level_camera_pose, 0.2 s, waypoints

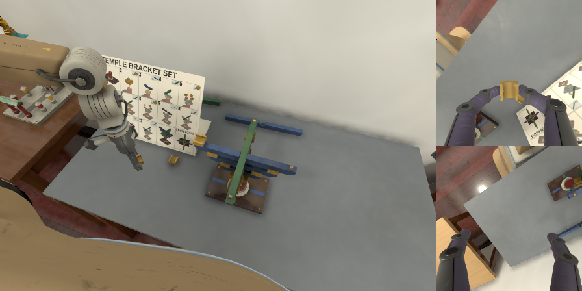R 401 278 124, 0 100 -1, -61 1 79, 126, tips 0 -74 146, 0 74 147. L -249 549 336, 0 100 0, -47 0 88, 25, tips 0 21 146, 0 -20 146. Base. Head 23 54. Camera 701, 0 82 58, 100 0 0
R600570281500600499439501579126t500500500i500500500 L438637334500600500453500588025t500500500i500500500 B500500500 E500500

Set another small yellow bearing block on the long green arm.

L444632332500600500478500598010t500490497i500515495
